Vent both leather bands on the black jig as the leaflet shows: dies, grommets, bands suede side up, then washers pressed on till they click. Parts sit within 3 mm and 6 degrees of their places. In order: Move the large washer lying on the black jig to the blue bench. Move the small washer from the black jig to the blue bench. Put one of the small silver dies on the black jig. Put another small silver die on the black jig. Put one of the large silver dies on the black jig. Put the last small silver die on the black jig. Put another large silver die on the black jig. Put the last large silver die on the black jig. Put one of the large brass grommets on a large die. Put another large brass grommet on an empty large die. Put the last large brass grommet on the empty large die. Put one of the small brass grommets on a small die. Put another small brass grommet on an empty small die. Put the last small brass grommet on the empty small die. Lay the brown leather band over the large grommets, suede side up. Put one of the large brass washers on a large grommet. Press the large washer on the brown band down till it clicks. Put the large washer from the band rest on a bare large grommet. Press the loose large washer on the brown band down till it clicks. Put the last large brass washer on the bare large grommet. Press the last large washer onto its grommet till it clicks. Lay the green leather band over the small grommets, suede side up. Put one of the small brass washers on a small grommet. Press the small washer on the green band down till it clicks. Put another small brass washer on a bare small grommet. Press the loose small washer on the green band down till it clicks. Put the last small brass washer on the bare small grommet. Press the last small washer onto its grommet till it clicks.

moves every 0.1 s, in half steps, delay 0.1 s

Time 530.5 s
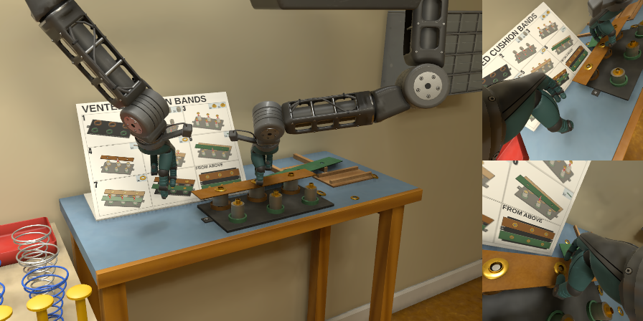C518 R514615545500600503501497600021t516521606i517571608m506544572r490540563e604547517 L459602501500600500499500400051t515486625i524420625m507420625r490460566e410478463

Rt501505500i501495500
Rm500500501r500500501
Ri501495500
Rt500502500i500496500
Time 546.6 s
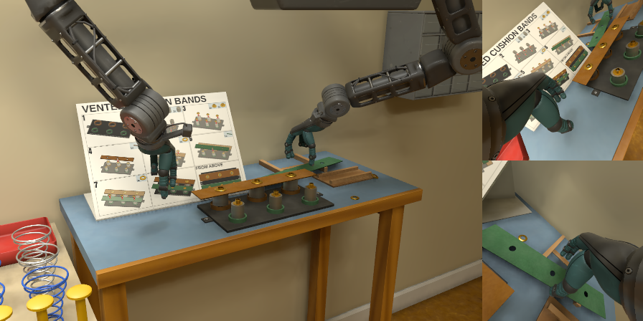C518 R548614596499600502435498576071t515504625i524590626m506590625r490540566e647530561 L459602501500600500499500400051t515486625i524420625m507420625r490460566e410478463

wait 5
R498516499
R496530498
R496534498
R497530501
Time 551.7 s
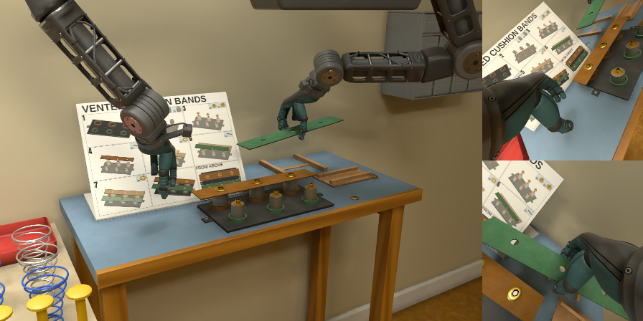C518 R538589575499600502442498581050t515512624i524578625m506576625r490540565e645534554 L459602501500600500499500400051t515486625i524420625m507420625r490460566e410478463

R457500401500506500500
R456500403
R457502401500504500500
R458512404500506500500
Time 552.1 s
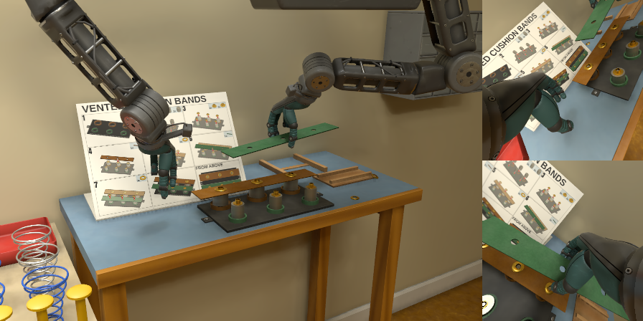C518 R529589555499600502445498584050t515512624i524578625m506576625r490540565e635541543 L459602501500600500499500400051t515486625i524420625m507420625r490460566e410478463

R461528410499506502500e451518447
R469554429499506502500e460514462
R478572451500506500500e467510472
R488568473
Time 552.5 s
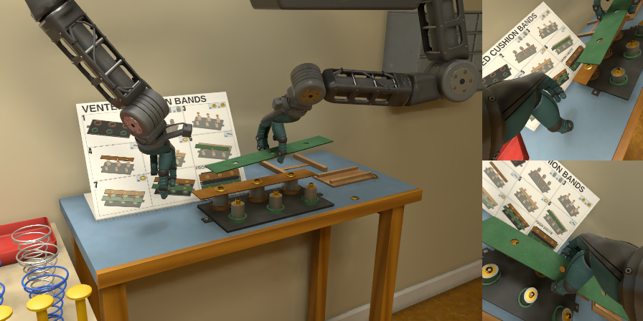C518 R521595536499600502449498586050t515512624i524578625m506576625r490540565e625545532 L459602501500600500499500400051t515486625i524420625m507420625r490460566e410478463

R494548489
R501526498
R500510500
hold
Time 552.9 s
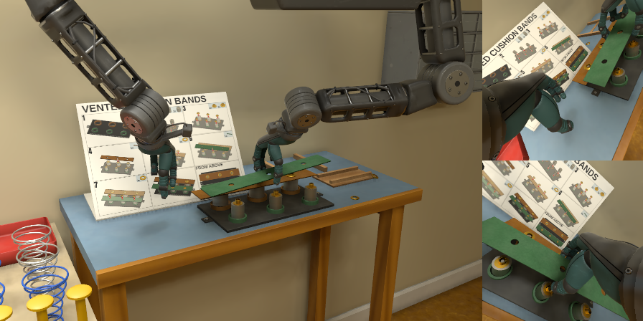C518 R520606533499600502450498587050t515512624i524578625m506576625r490540565e622546529 L459602501500600500499500400051t515486625i524420625m507420625r490460566e410478463

hold
R501500503500502500500
hold
R500500500
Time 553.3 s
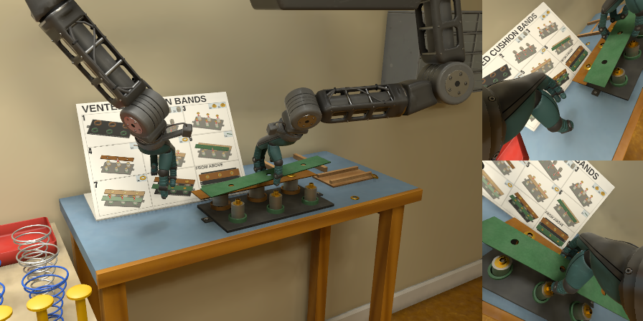C518 R520606533499600502451498587050t515512624i524578625m506576625r490540565e622546529 L459602501500600500499500400051t515486625i524420625m507420625r490460566e410478463

hold
hold
hold
R506506492497500503500
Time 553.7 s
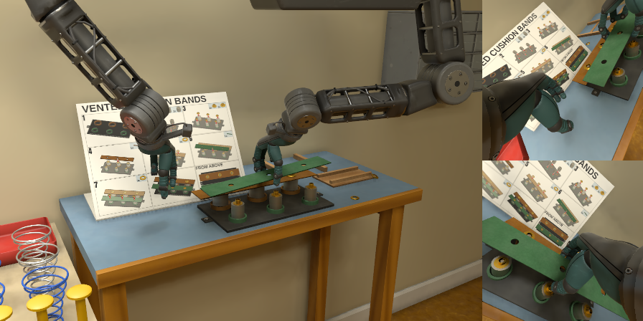C518 R520606533499600502451498587050t515512624i524578625m506576625r490540565e622546529 L459602501500600500499500400051t515486625i524420625m507420625r490460566e410478463

R512512483496500505500
R517516477496500505500
R515516476496500505500
R514518478493500506500
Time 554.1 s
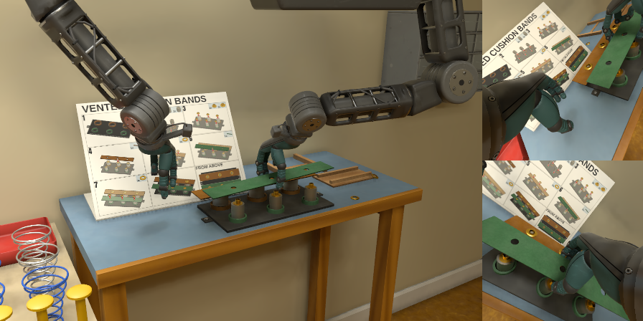C518 R522608530497600500451499587050t515512624i524578625m506576625r490540565e624546528 L459602501500600500499500400051t515486625i524420625m507420625r490460566e410478463

R513516482494502504500
R508514488497502503500
R502512496
R502508501
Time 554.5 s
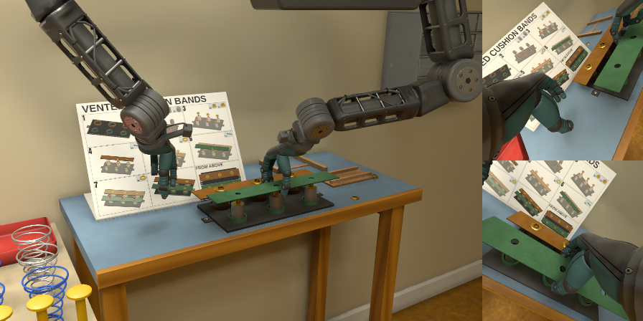C518 R524612526494600496452500588050t515512624i524578625m506576625r490540565e627545527 L459602501500600500499500400051t515486625i524420625m507420625r490460566e410478463

hold
R500500500
hold
hold
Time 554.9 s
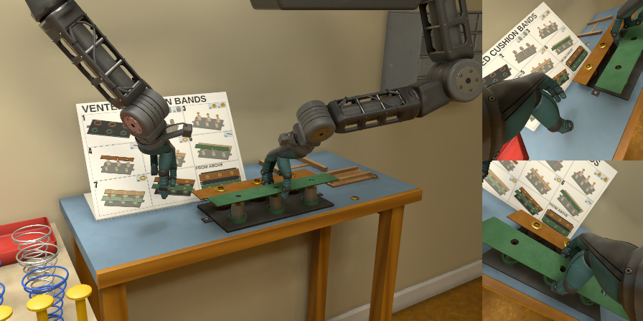C518 R524613526494600496452500588050t515512624i524578625m506576625r490540565e627545527 L459602501500600500499500400051t515486625i524420625m507420625r490460566e410478463

hold
hold
hold
hold
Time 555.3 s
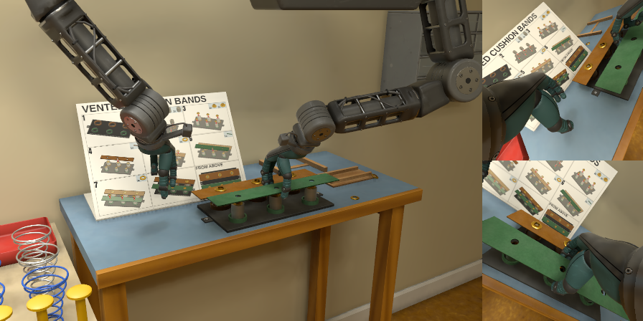C518 R524613526494600496452500588050t515512624i524578625m506576625r490540565e627545527 L459602501500600500499500400051t515486625i524420625m507420625r490460566e410478463

R500504500
R500508500
R500510500
R500508500
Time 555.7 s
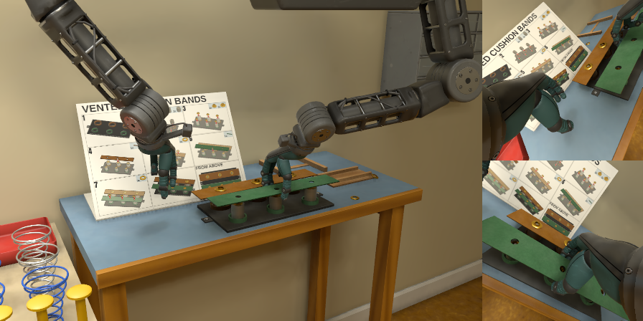C518 R524614526494600496452500588050t515512624i524578625m506576625r490540565e627545527 L459602501500600500499500400051t515486625i524420625m507420625r490460566e410478463

R500508500
R500508500
R499506502i500501500m500502500
Rt500502500i500502500m500503500r500500501
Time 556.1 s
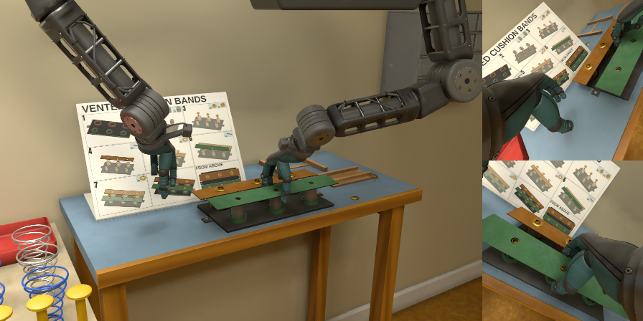C518 R524615526494600496452500588049t515512624i524577625m506576625r490540565e626545527 L459602501500600500499500400051t515486625i524420625m507420625r490460566e410478463

hold
Rt500503500
hold
R500500500
Rt499493500i500509500m500509500
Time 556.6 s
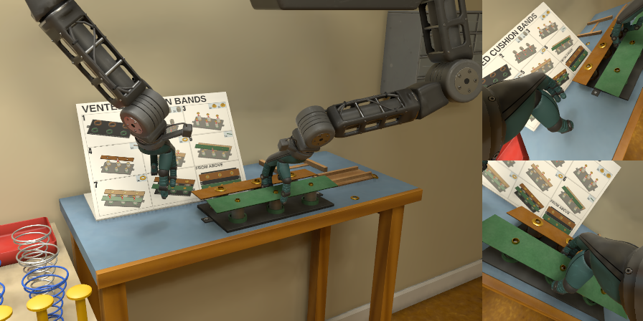C518 R524616526494600496452500588051t515513624i524579625m506579625r490540566e626545527 L459602501500600500499500400051t515486625i524420625m507420625r490460566e410478463

Rt499490500i500510500m500510500
Rt499490500m500508500
Rt500496500
hold
